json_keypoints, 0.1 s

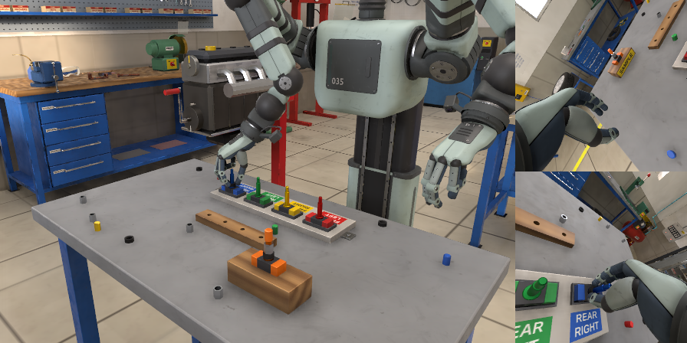R 409 -144 46, 1 3 -100, 76 -65 -1, 11, tips 13 28 104, 20 51 105, 5 51 104, -8 35 49. L 434 349 154, -1 0 -100, -97 26 1, 34, tips 13 -16 104, 20 -62 105, 5 -63 105, -9 -34 55. Base. Camera 1074 538 411, -70 -63 -34, -67 74 0
{"right": {"points": [406.9, -147.3, 165.6, 396.7, -133.7, 45.8, 420.4, -153.9, 45.6], "thumb": [13.0, 27.5, 104.2], "index": [19.8, 51.2, 105.1], "middle": [5.4, 51.4, 104.4], "ring": [-8.2, 35.3, 49.3]}, "left": {"points": [434.2, 349.6, 274.0, 407.6, 356.3, 154.2, 459.4, 342.5, 153.9], "thumb": [12.8, -16.2, 104.2], "index": [19.6, -62.0, 105.5], "middle": [5.2, -62.6, 105.1], "ring": [-8.6, -34.0, 55.4]}, "base": [0.0, 0.0, 0.000]}

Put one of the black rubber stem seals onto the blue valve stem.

{"right": {"points": [407.0, -147.3, 165.4, 401.0, -137.3, 45.6, 416.2, -150.3, 45.4], "thumb": [13.8, 32.6, 102.6], "index": [19.7, 48.4, 104.5], "middle": [5.4, 50.3, 104.0], "ring": [-8.2, 35.4, 49.2]}, "left": {"points": [434.4, 349.4, 274.0, 407.7, 356.2, 154.1, 459.7, 342.3, 153.8], "thumb": [12.9, -15.6, 104.4], "index": [19.6, -62.2, 105.5], "middle": [5.2, -62.5, 105.2], "ring": [-7.7, -33.5, 55.5]}, "base": [0.1, 0.0, 0.000]}
